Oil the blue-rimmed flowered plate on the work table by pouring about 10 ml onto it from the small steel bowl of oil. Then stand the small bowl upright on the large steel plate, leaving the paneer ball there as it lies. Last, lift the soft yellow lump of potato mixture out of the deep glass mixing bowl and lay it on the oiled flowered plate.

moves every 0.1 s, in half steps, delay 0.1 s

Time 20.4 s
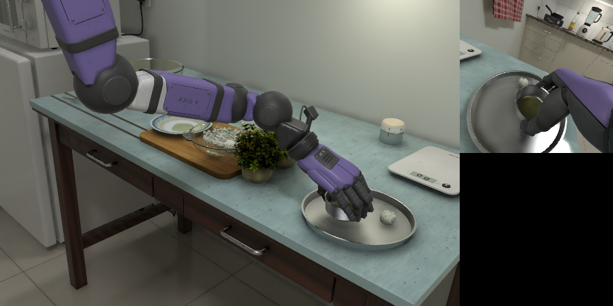C524 R559615453531594517572489432073t516503623i521592622m503588623r488585620l472586605e451552433

R500512500
R500510500
R500510500
R500510500
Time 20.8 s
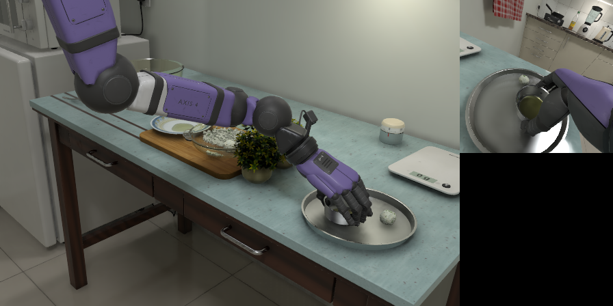C524 R559618453531594518572489432073t515503623i521592622m503588623r488585620l472586605e452552433

R500512500
R500500500
hold
hold
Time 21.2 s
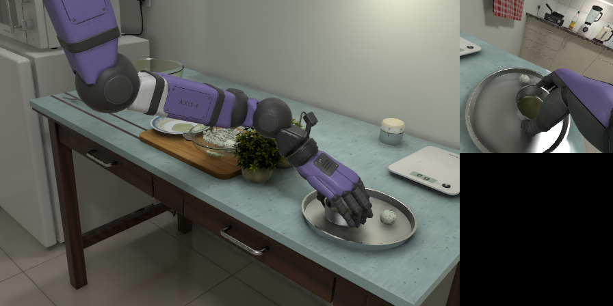C524 R559618453531594518572489432073t515503623i522593622m503588623r488585620l472586605e452552433

hold
hold
hold
hold
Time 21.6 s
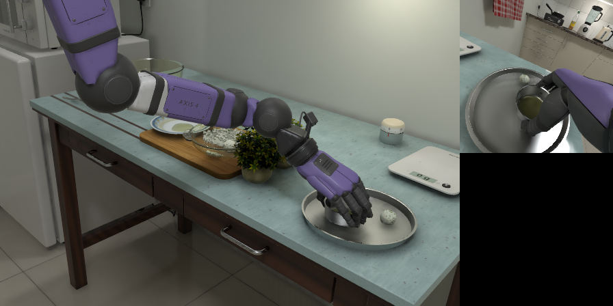C524 R559618453531594518572489432073t514503622i522593622m503588623r488585620l472586605e452552433

hold
Rt501509500i499492501m501499500
Rt500501500i500499500m500499500
Rt500499500i500501500m500501500r500502500l500501500
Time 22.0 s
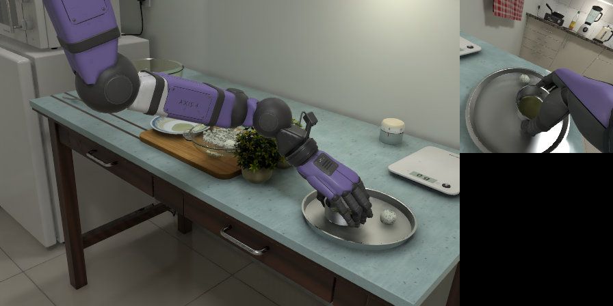C524 R559618453531594518572489432073t515503623i521593622m504588623r488585620l472586605e452552433

Rt500497500i500502500m500503500r500503500l500503499
Rt500496500i500503500m500504500r500505500l500504499
Rt500494499i500506498m500507500r500510500l500508497
Rt500489500i500510497m500514500r500518500l500511495
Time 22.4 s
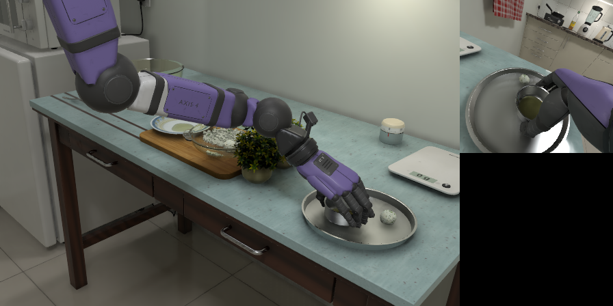C524 R559618453531594518572489432081t514499623i522597621m503592623r488589620l472589604e452552433

Rt501492500i500507498
Rl499507496
Ri499500500
R495488497l500502499
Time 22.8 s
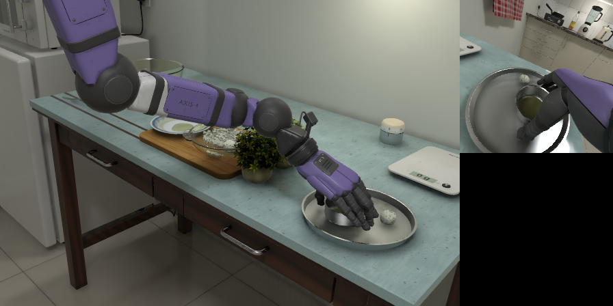C524 R559618453531594518572489432093t515490622i522605619m503605623r487606620l472600599e452552433

R488464493m501500500
R479444494498494499500
R475432501493484498500
R476436511490476495500
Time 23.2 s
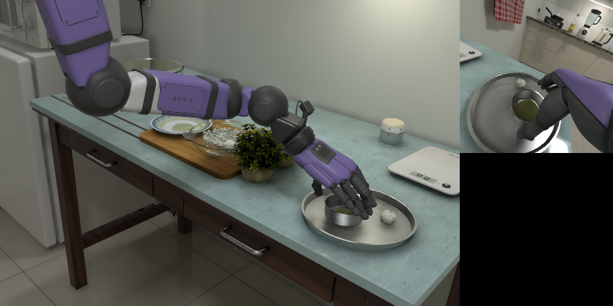C524 R556610452531594517574488434093t515490622i521604619m504605623r487606620l472601598e449552432

R481450522488468493500
R488466529486464494500
R490470528486464496500
R490470530488464495500
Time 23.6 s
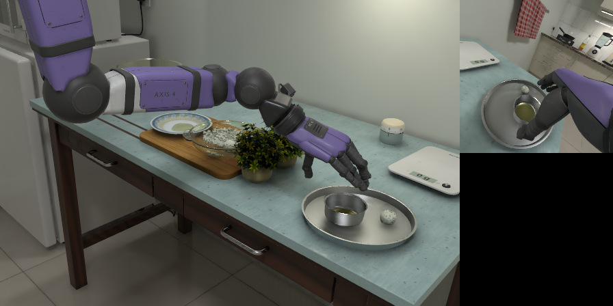C524 R552601457531594516586480453093t515490622i521604619m504605623r487606620l472601598e442554427

R488472529488464493500
R488472529488464493500
R488470529486464494500
R490470528486464494500
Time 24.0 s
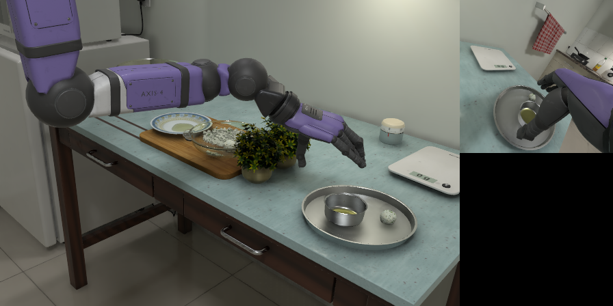C524 R550595463530594515594473479093t515490622i521604619m504605623r487606620l472601598e437554423

R488472529488464495500
R488472529488464495500
R490472528488464495500
R490474524488468495500
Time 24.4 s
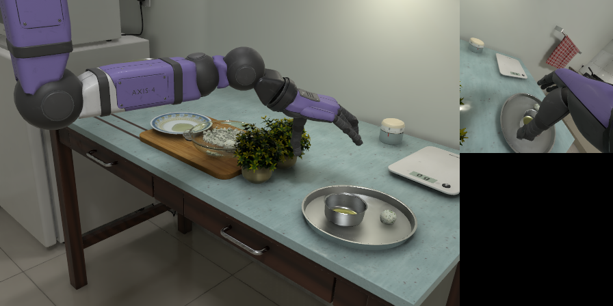C524 R548589468530594513595469506093t515490622i521604619m504605623r487606620l472601598e433554421

R493480519493476496500
R495488512495484497500
R498494507
hold
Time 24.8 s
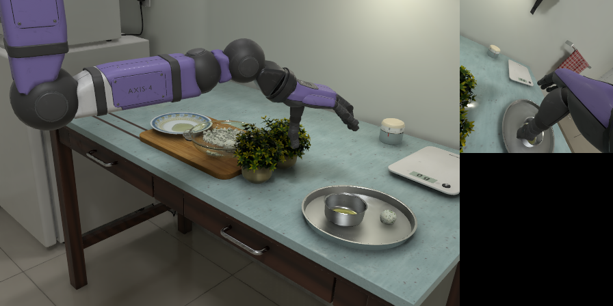C524 R546585472531594513592467522093t515490622i521604619m504605623r487606620l472601598e432554420

hold
hold
hold
B503500500
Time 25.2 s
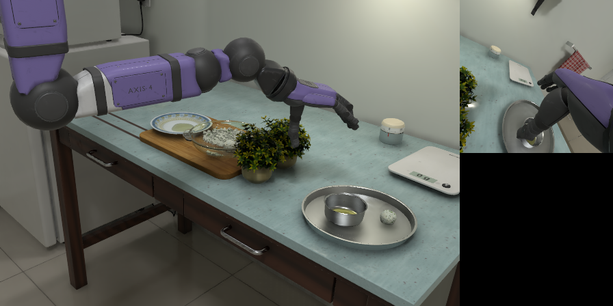C524 R546585472531594513592467522093t515490622i521604619m504605623r487606620l472601598e432554420

B509500500
B517500500
B525499500
B533499500
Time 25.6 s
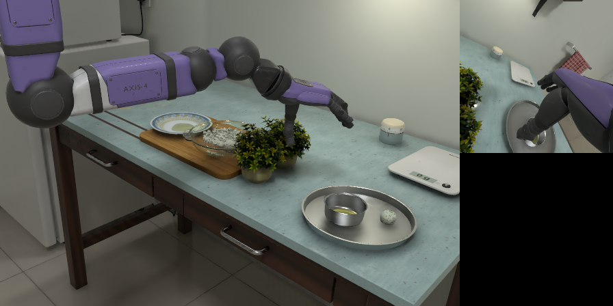C524 R543585475530594513592467522093t515490622i521604619m504605623r487606620l472601598e430554423

B540499500
B546499500
B552499500
B558499500
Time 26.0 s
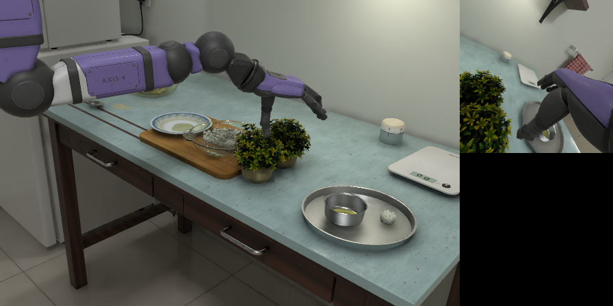C524 R531585486531594513592467522093t515490622i521604619m504605623r487606620l472601598e419554433

B563498500
B567498500
R500500500 B570498500
B573498500
